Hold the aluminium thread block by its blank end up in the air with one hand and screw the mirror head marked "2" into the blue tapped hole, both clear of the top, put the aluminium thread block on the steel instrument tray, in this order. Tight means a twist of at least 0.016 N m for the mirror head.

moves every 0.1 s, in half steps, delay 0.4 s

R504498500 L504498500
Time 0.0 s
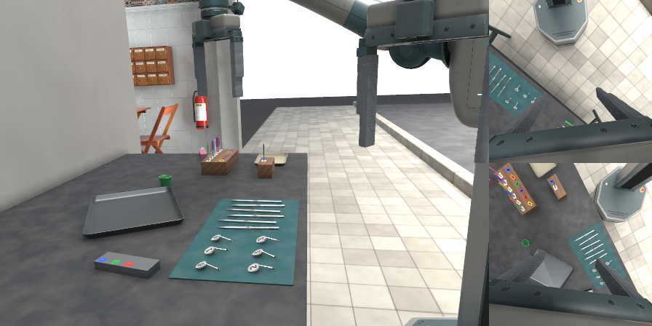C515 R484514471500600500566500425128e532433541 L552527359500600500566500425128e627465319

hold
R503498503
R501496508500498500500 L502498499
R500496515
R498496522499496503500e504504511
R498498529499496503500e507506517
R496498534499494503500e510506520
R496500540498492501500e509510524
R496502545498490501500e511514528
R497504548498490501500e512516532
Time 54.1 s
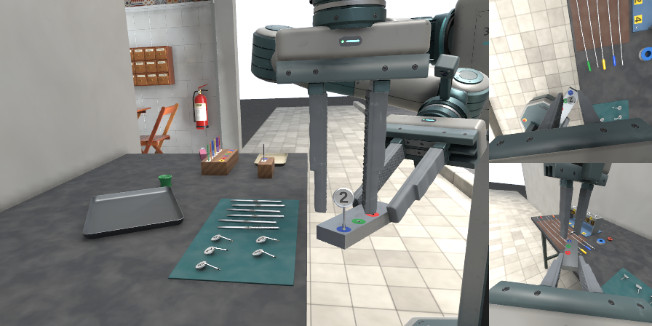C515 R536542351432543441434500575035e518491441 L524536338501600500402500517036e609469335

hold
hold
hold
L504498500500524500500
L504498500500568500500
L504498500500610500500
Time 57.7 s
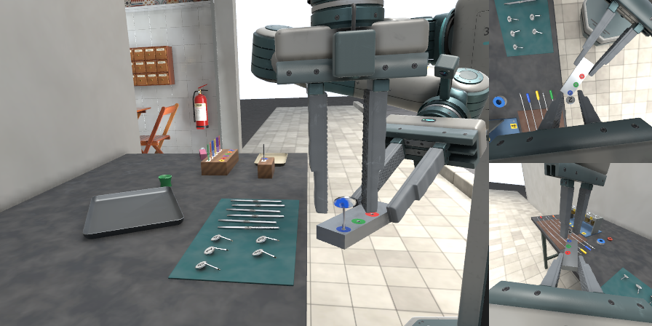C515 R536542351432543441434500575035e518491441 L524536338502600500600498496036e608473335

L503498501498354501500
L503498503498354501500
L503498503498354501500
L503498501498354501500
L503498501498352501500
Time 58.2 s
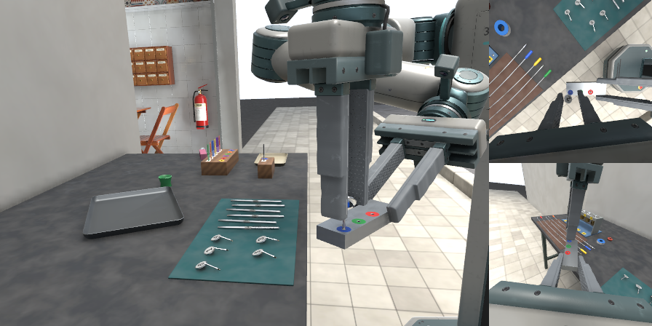C515 R536542351432543441434500575035e518491441 L524536337501600500558499581036e609471335

L503498501498352501500
L503496503498354501500
L503496501500366500500
L503498501500384500500
L503498501500416500500
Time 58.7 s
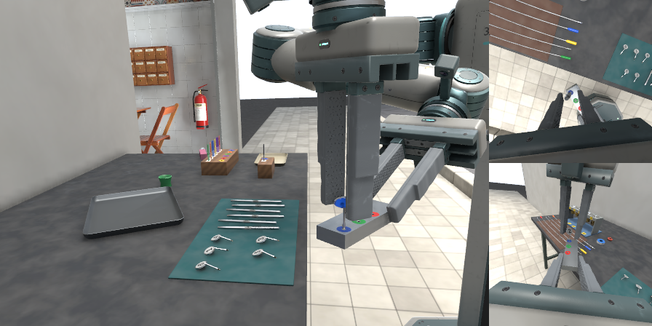C515 R536542351432543441434500575035e518491441 L524536338501600500459500591036e609470335

hold
L503498501500480500500
hold
hold
hold
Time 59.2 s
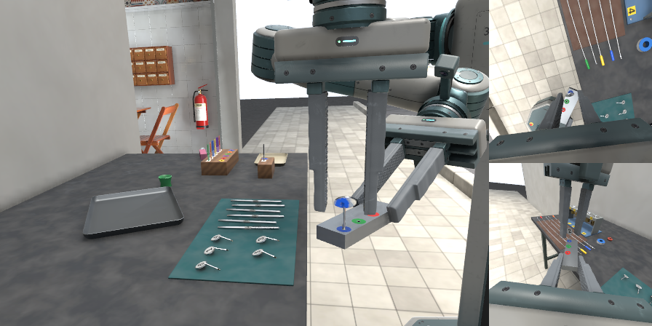C515 R536542351432543441434500575035e518491441 L524536338501600501403501525036e609469335

L503498503498500501464
hold
hold
hold
L504498500500508500500
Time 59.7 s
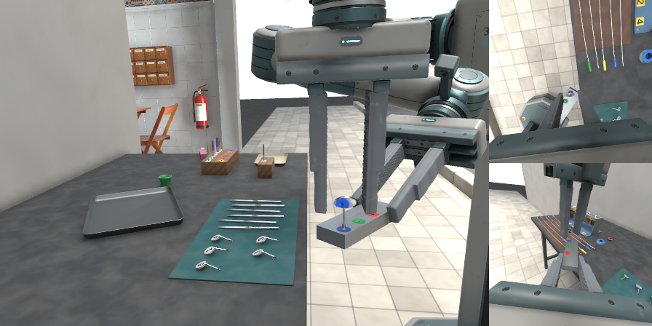C515 R536542351432543441434500575035e518491441 L524536337501600501401501516036e609469335

L504498500500548500500
L503498501502592499500
L503498501503626501500
L503498501503640501500
L503498501503644501500
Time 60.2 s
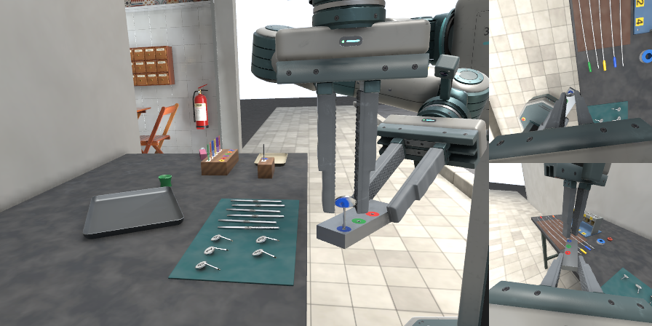C515 R536542351432543440434500575035e518491441 L524536338501600500401501517020e609469335

L505498502503646501500
L503498503503646501500
L505496502502648499500
L503496501502648499500
L503496501502646499500
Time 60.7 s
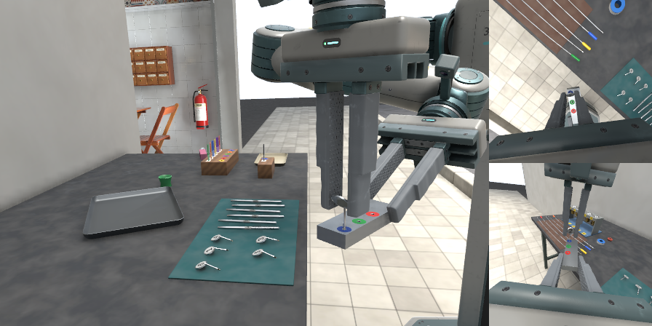C515 R536542351432543440434500575035e518491441 L524536338501600500443500582020e609470335

L503498501503646501500
L504498500502646499500
L504498500502646499500
L505498502502644499500
L505498502502626499500
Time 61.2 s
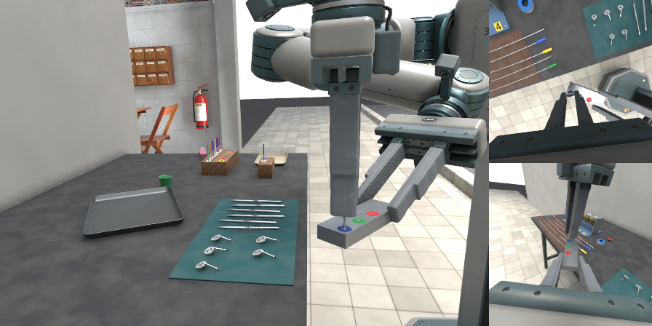C515 R536542351432543440434500575035e518491441 L524536338501600500533500594020e609472335

L504498500502602499500
L503496501501564497500
L503496501499532498516
hold
L503498501500502500500
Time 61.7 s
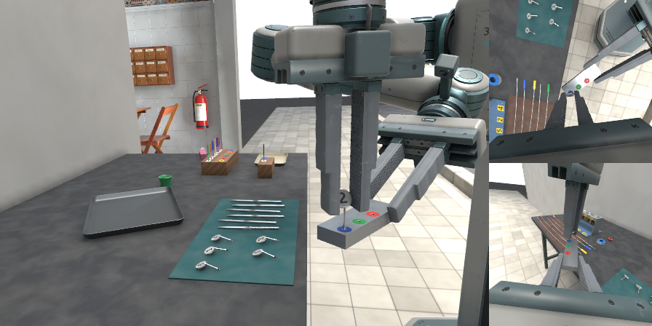C515 R536542351432543440434500575035e518491441 L524536338500600500599500511020e609473334

L503498503
L503498501500492500500
L503498501500454500500
L503498501500410500500
L503498503498374501500e494494507
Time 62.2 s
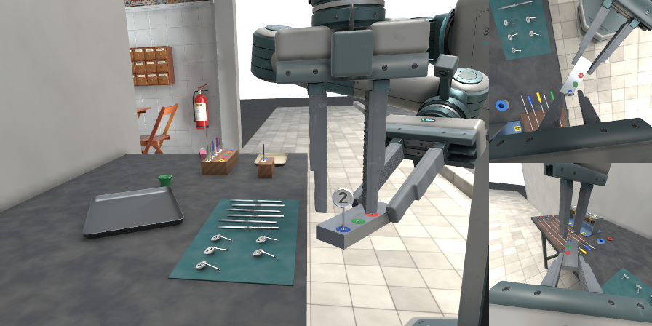C515 R536542351432543441434501575035e518491441 L524536338501600500599499483036e609473334

L504498500498358501500
L504498500498354501500
L503498501500354500500
L503498501500354500500
L503498501498354501500
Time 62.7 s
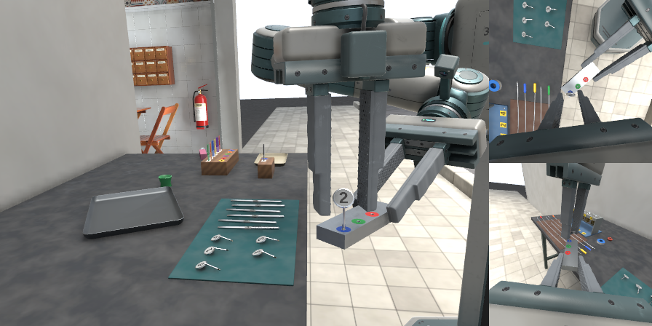C515 R536542351432543441434500575035e518491441 L524536338501600500598499522036e609473334

L503498503498354501500
L503496503498354501500
L503496503500352500500
L503496501500352500500
L502498499497352499500
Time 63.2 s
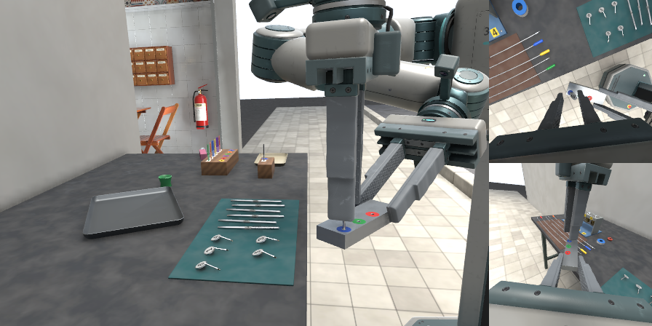C515 R536542351432543441434500575035e518491441 L524536337501600501531499595036e609471334

L503498501497358499500
L503498503498374501500
L503498503498400501500e497490508
L504498500500436500500
L502498499500468500500
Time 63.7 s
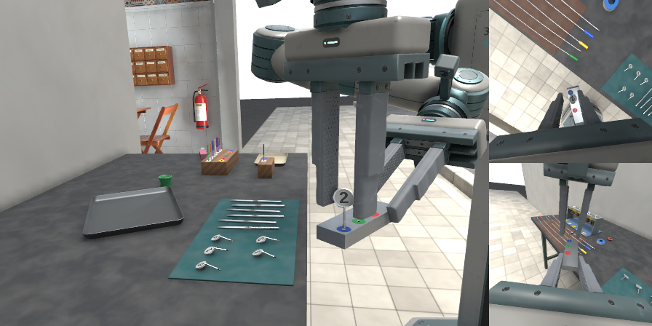C515 R536542351432543441434500575035e518491441 L524536337501600501433500574036e609470334

hold
L503498501
hold
hold
L503498501500500500464
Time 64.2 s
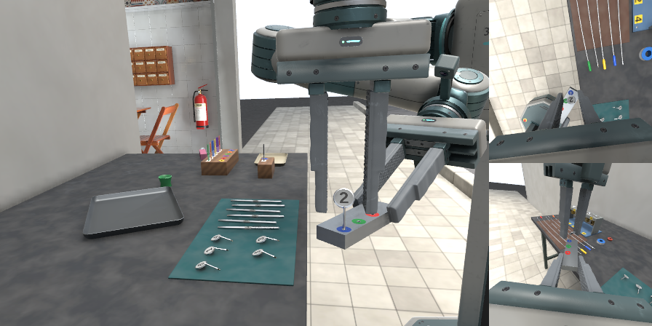C515 R536542351432543441434500575035e518491441 L524536338501600500402501518036e609468335

hold
hold
hold
L503498501500524500500
L504498500500570500500
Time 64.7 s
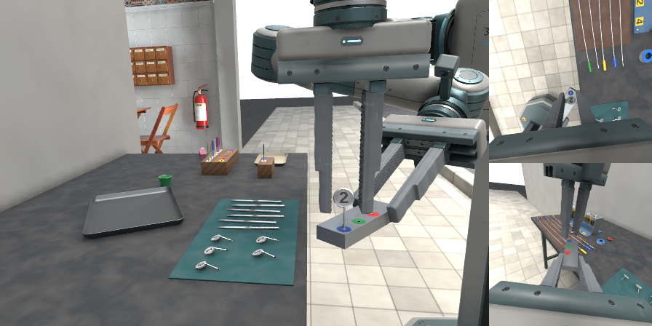C515 R536542351432543440434500575035e518491441 L524536338501600500401501516021e609468335

L503498501500612500500
L503498501501636502500
L503498503503642501500
L505498502503646501500
L505498502502646499500
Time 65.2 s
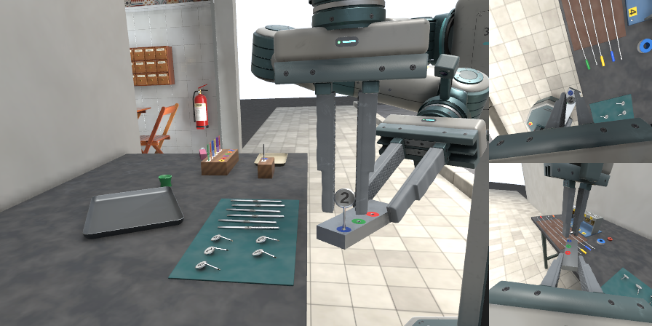C515 R536542351432543441434500575035e518491441 L524536338501600500407501536020e609468335

L504498500502646499500
L503498501502646499500
L503498501502646499500
L503498501502646499500
L503498503502646499500
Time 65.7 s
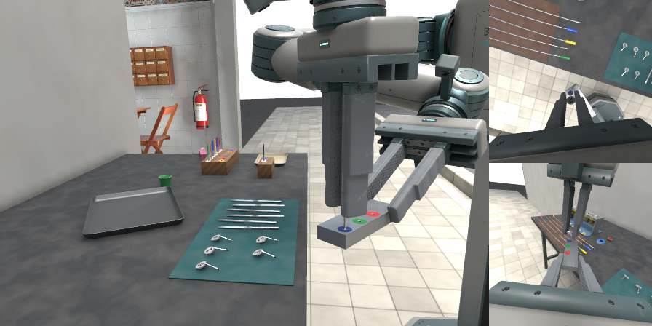C515 R537542351432543440434500575035e518491441 L524536338501600500482500598020e609470334

L505498502502648499500
L505498502502648499500
L504498500502636499500
L503498501502614499500
L503498501502582499500
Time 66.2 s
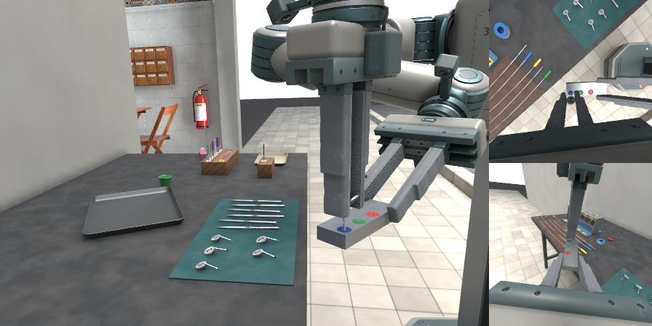C515 R536542351432543440434500575035e518491441 L524536338501600500575500566020e609472335

L503498501502548499500
L504498500500520500516
hold
hold
hold
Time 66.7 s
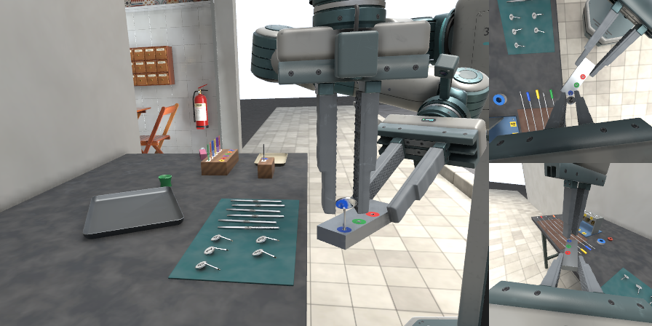C515 R536542351432543440434500575035e518491442 L524536338501600500599499488020e609473334

L503496503499476498500
L503496503499432498500
L503498503500390500500
L503498501498364501500
L503498501498356501500
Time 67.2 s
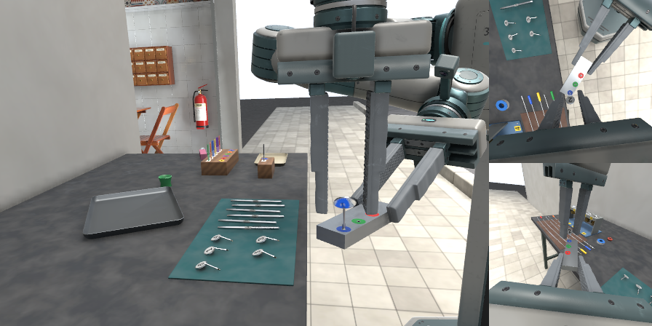C515 R536542351432543441434500575035e518491441 L524536337501600500599499484036e609473334

L503498501498354501500
L503498503500354500500
L503498501498354501500
L503498501498352501500
L503498501498352501500
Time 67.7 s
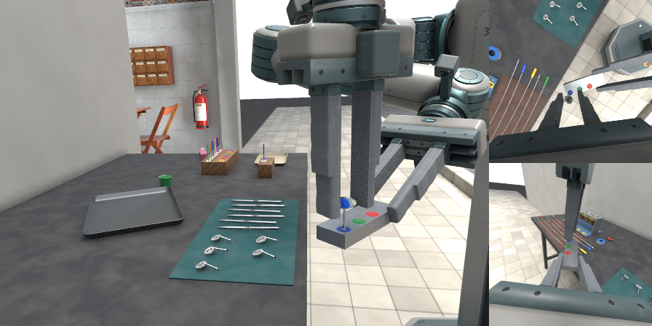C515 R536542351432543441434500575035e518491441 L524536338501600500581499559036e609472334

L503498501498354501500e497488508
L503496501498354501500
L503496501498354501500
L503496503500352500500
L503498501500364500500
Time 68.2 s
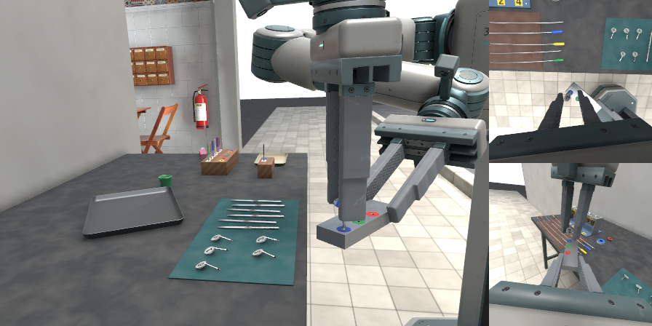C515 R536542351432543441434500575035e518491441 L524536338501600500489500599036e609471334

L503498501500384500500
L503498501498418501500
L503498501498454501500
L503496501500480500500
hold
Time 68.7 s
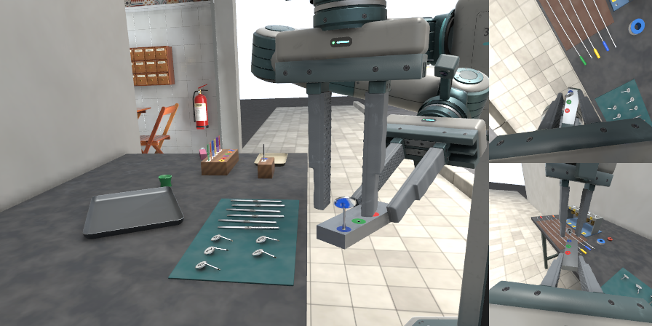C515 R536542351432543440434500575035e518491441 L524536338501600501410500543036e609468335

L503498501
hold
L503498503500500500464
hold
hold
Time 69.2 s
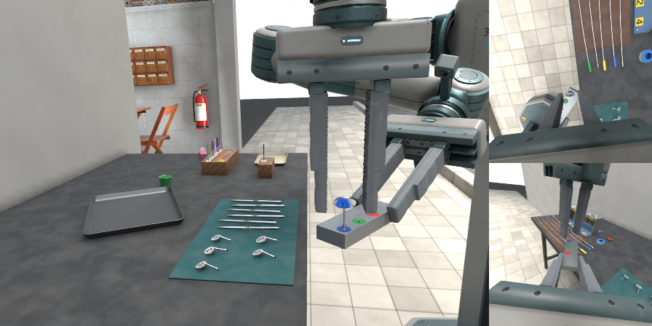C515 R536542351432543441434500575035e518491441 L524536337501600500401501516036e609468335

hold
L503498501500508500500
L503498501500548500500
L503498501500592500500
L504498500501626502500
L504498500501640502500
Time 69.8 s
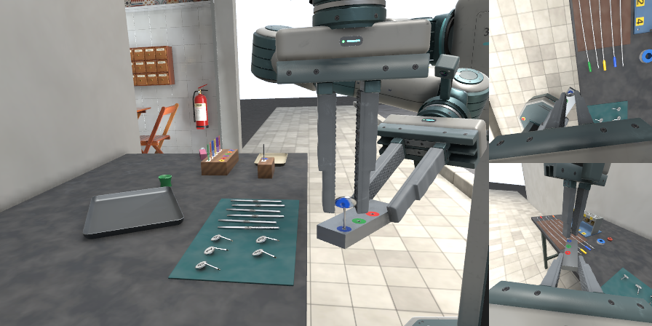C515 R536542351432543440434500575035e518491441 L524536338501600500401501516020e609468335

L504498500503644501500
L503498501502646499500
L503498503502646499500
L503498503503646501500
L505498502503646501500
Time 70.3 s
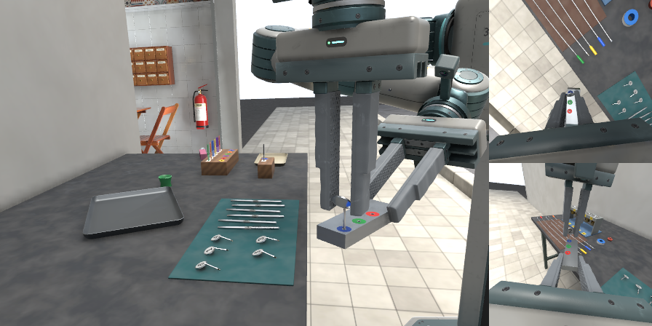C515 R536542351432543440434500575035e518491441 L524536338501600500428500569020e609469335

L504498500503648501500
L504498500502648499500
L503498501502646499500
L503498501502646499500
L503498501502642499500
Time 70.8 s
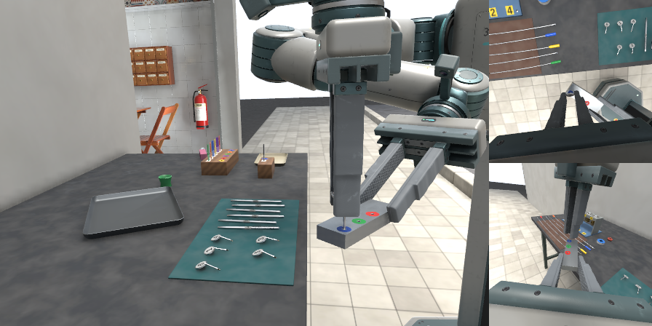C515 R536542351432543440434500575035e518491441 L524536338501600500523500597020e609471334

L504498500502626499500
L504498500502602499500
L504498500502564499500
L503498501499532498516
hold
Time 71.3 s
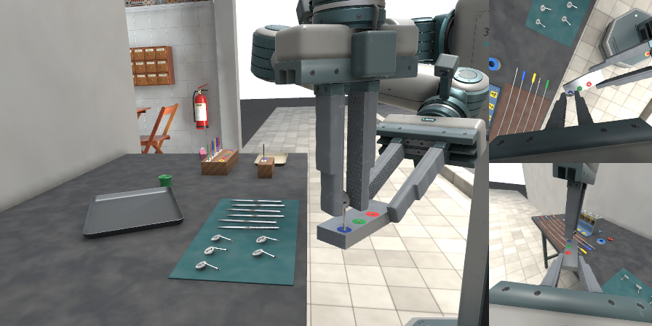C515 R536542351432543440434500575035e518491442 L524536338501600500596499529020e609472334

hold
hold
L504498500500492500500
L504498500500454500500
L504498500500410500500
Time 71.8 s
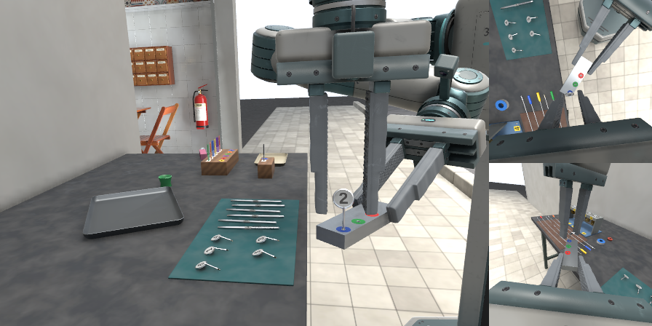C515 R536542351432543441434500575035e518491441 L524536337501600500599499483036e609473334

L503498503498374501500
L503498503498360501500
L503496503498354501500
L503496501498354501500
L503496501498354501500
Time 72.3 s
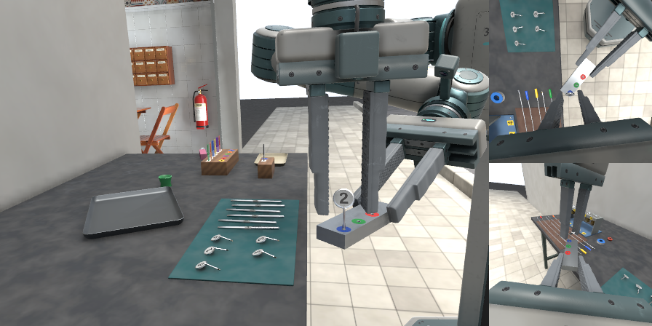C515 R536542351432543441434500575035e518491441 L524536337502600500600498503036e609473335

L503498501498354501500
L503498501498354501500
L503498501498352501500e496492506
L503498501498352501500
L503498503498354501500
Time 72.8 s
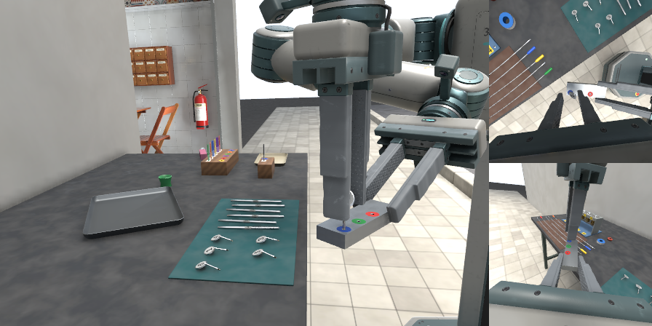C515 R536542351432543441434500575035e518491441 L524536338501600500550499587036e609472335

L503498503498354501500
L503498501500358500500
L503498501500374500500
L503498501500398500500
L503498501498436501500
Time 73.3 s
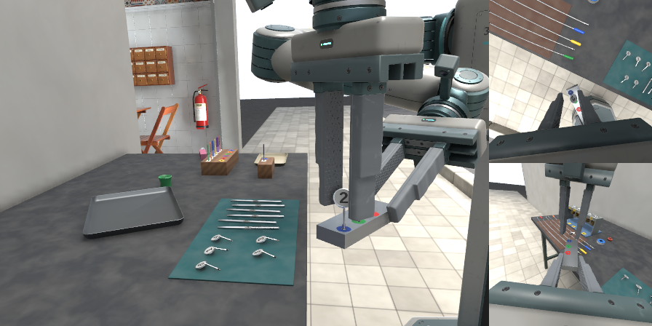C515 R536542351432543441434500575035e518491441 L524536337501600500459500591036e609470334

hold
L503496501500488500500
hold
hold
hold
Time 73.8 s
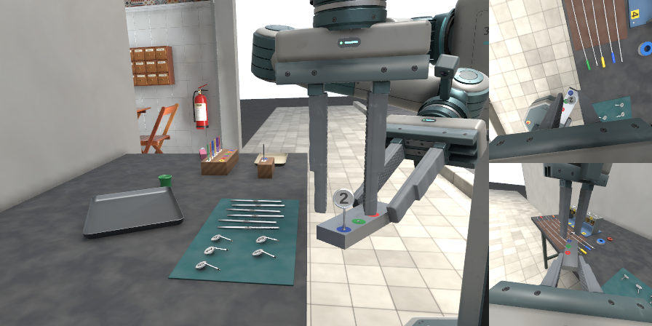C515 R536542351432543441434500575035e518491441 L524536338501600500402500521036e609469335

L503498503500502500464
hold
hold
hold
L504498500500524500500
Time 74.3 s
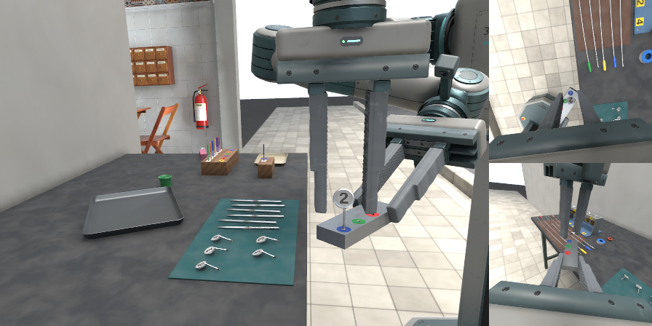C515 R536542351432543441434500575035e518491441 L524536338501600501401501516036e609469335

L504498500500568500500
L503498501501610502500
L503500501501636502500
L503500501503644501500
L503500501503646501500
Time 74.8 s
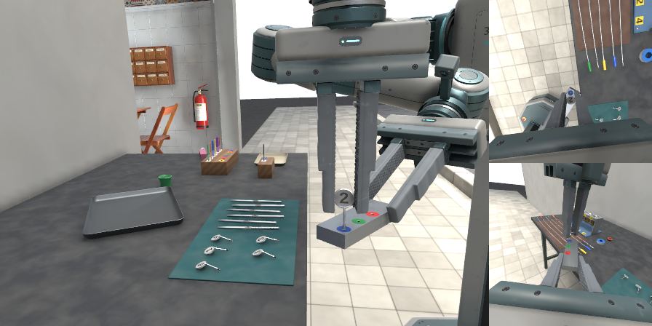C515 R536542351432543441434500575035e518491441 L524536338501600500402501519020e609469335

L503498501503646501500
L503498503501646502500
L505498502501646502500
L505498502502646499500
L503498501502646499500
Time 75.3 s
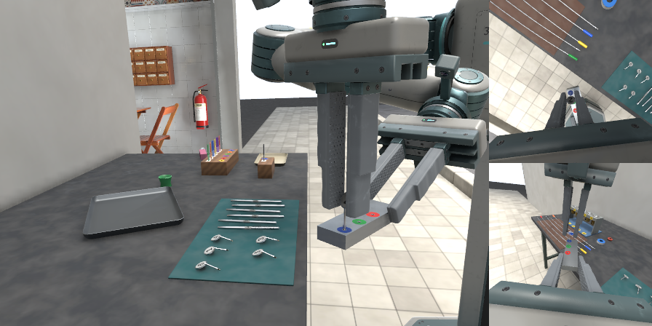C515 R536542351432543441434500575035e518491441 L524536338501600501452500588020e609470335

L503498501502648499500
L503498501502648499500
L504498500502646499500
L505498502502634499500
L504498500502614499500
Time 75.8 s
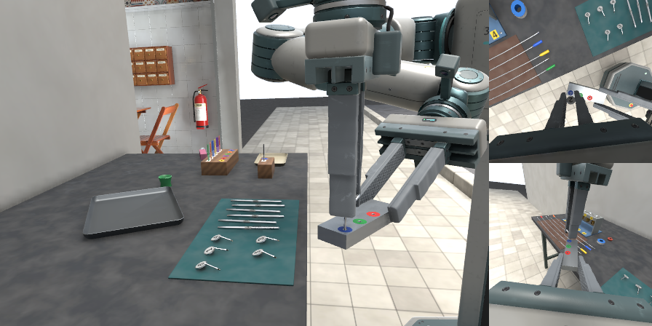C515 R537542351432543441434500575035e518491441 L524536338501600500552500586020e609472334

L504498500502584499500
hold
L503498501499520498516
hold
hold
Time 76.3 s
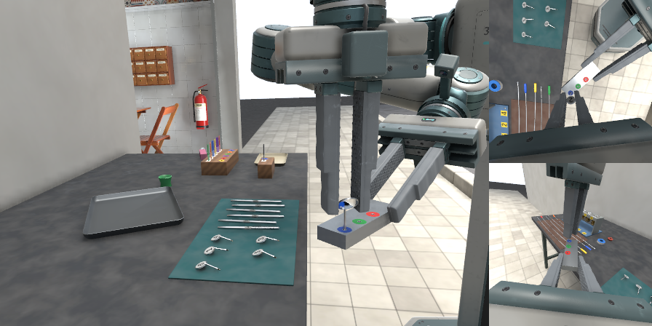C515 R537542351432543440434500575035e518491442 L524536338500600500600500504020e609473334

hold
L503498503500476500500
L503498501500432500500
L503498501498390501500
L503498501498364501500
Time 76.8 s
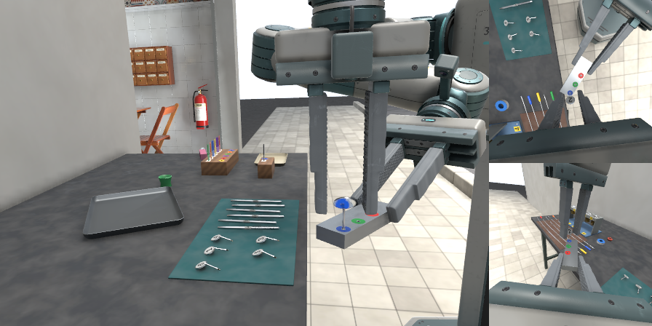C515 R536542351432543441434501575035e518491441 L524536338501600500599499483036e609473334

L503498501498356501500
L504498500498354501500
L504498500498354501500e498492505
L503498503498352501500
L503496503498352501500
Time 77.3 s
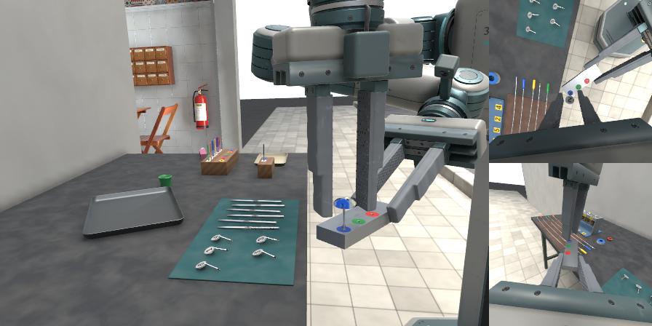C515 R536542351432543441434500575035e518491441 L524536338501600500595499532036e609473335

L503496503498354501500
L503496501498354501500
L503498501500354500500
L503498501500352500500
L503498501500354500500
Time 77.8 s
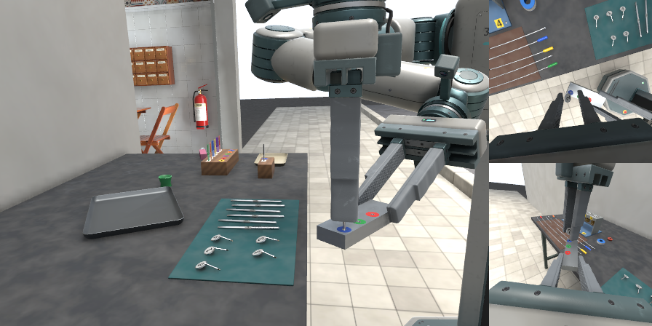C515 R536542351432543441434500575035e518491441 L524536338501600500520500598036e609471335

L503498501498364501500
L503498501498384501500
L503498501498418501500
L503498501500454500500
L503498501500480500500
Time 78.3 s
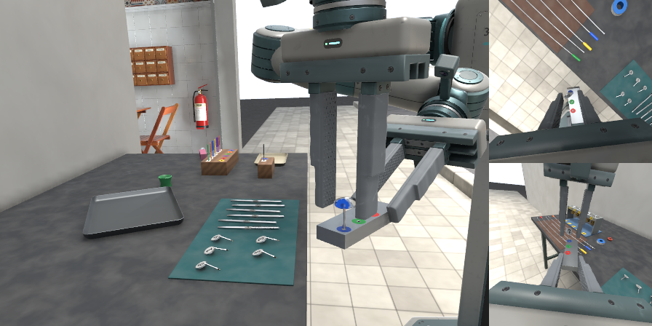C515 R536542351432543441434500575035e518491441 L524536338501600501426500567036e609470335

hold
hold
hold
L503498503500500500464
hold
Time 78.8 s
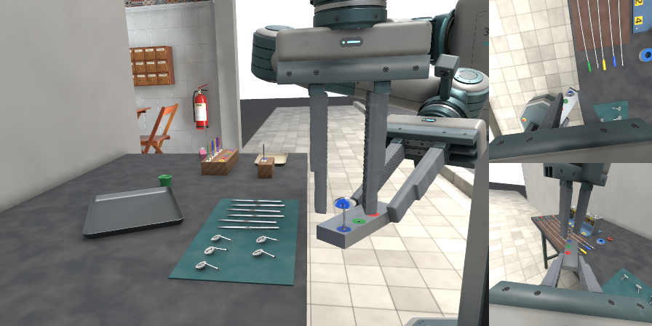C515 R536542351432543441434500575035e518491441 L524536337500600500401500517036e609469335

hold
hold
L504498500500508500500
L504498500500548500500
L504498500500592500500
